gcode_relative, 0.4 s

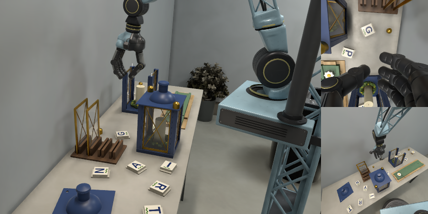R 612 148 265, 10 3 -99, 94 32 11, 15, tips 0 -21 176, 30 18 178, 0 18 178, -30 18 179. Camera -131 1209 651, 44 -81 -38, -87 -50 7

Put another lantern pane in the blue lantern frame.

G91 G1 X-6.4 Y77.4 Z-1.9 A0.0 B0.0 C0.0 S14.7
